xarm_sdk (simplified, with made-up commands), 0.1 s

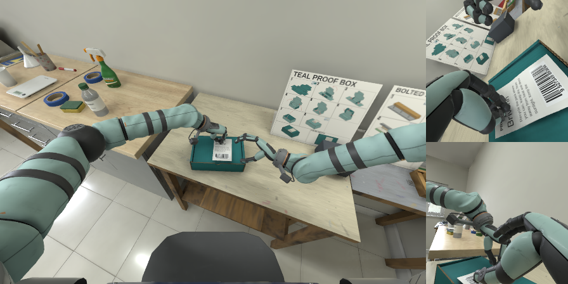R 416 -96 149, 8 87 -49, 75 27 60, 55, tips 13 6 105, 18 74 105, 4 74 105. L 515 -32 78, 4 -14 -99, -21 97 -15, 0, tips 10 -36 100, 19 -39 104, 3 -40 104. Base. Head 0 48. Camera 105 -1 592, 62 0 -78, 0 -100 0
right.set_servo_cartesian([416.2, -96.3, 149.1, 129.4, -39.3, 147.2])
right.set_gripper_position(583)
right.move_thumb(12.6, 5.8, 104.6)
right.move_index(17.6, 73.5, 105.3)
right.move_middle(3.5, 73.7, 105.2)
left.set_servo_cartesian([515.3, -31.9, 77.8, -171.6, 0.3, -167.6])
left.set_gripper_position(0)
left.move_thumb(10.4, -35.8, 99.9)
left.move_index(19.5, -38.6, 103.7)
left.move_middle(2.7, -40.1, 103.6)
base.move(0.0, 0.0, 0.0)
head.move(0.1, 47.9)

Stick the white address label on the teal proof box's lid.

right.set_servo_cartesian([409.1, -148.1, 165.6, 129.3, -39.4, 147.6])
right.set_gripper_position(634)
right.move_thumb(12.7, 3.4, 104.4)
right.move_index(17.5, 75.2, 105.2)
right.move_middle(3.6, 75.6, 105.1)
left.set_servo_cartesian([502.2, -34.6, 73.3, -171.8, 0.0, -167.7])
left.move_thumb(8.4, -32.8, 100.9)
left.move_index(19.2, -39.8, 103.8)
left.move_middle(2.2, -42.9, 105.7)
base.move(-0.1, 0.0, 0.0)
head.move(0.2, 47.9)
